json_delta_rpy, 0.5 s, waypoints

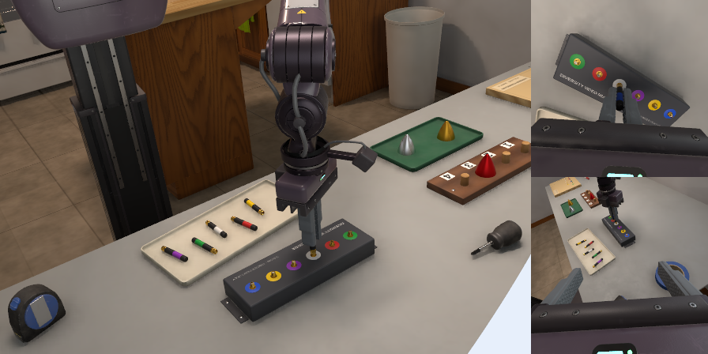R 496 -283 1075, 21 83 -52, 95 -31 -11, 110. L 593 150 873, 0 0 -100, 56 -83 0, 9. Camera 1208 -174 1383, -80 34 -50, 44 89 -11

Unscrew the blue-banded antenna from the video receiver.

{"right": {"position": {"x": -0.2, "y": 0.3, "z": 0.1}, "rotation": {"roll": -0.1, "pitch": -0.1, "yaw": 0.0}}, "left": {"position": {"x": 0.2, "y": 0.8, "z": 0.2}, "rotation": {"roll": 0.1, "pitch": 0.0, "yaw": 63.1}, "grip": 0.00}}
